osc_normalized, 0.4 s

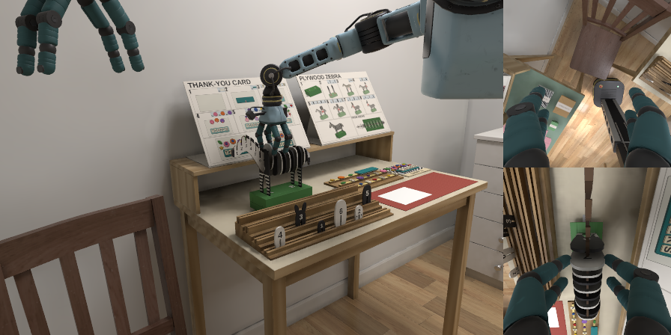R 543 -345 193, 1 -1 -100, 87 -49 1, 44, tips 19 -29 131, 19 31 132, -19 37 131, -19 -37 131. L 497 320 447, 0 0 -100, 0 -100 0, 112, tips 19 66 131, 19 -66 131, -19 -66 131, -19 66 131. Base. Camera 107 634 427, 45 -85 -26, -89 -45 -4

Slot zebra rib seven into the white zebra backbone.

[0.000, -0.005, -0.090, 0.000, 0.000, 0.000, 0.48, 0.000, 0.000, 0.000, 0.000, 0.000, 0.000, 0.000, 0.000, 0.000, 0.000, 0.000, 0.000, 0.000, 0.000, 0.000, 0.000, 0.000, 0.000, -1.00, 0.000, 0.000, 0.000, 0.000, 0.000, 0.000, 0.000, 0.000, 0.000, 0.000, 0.000, 0.000, 0.000, 0.000, 0.000]
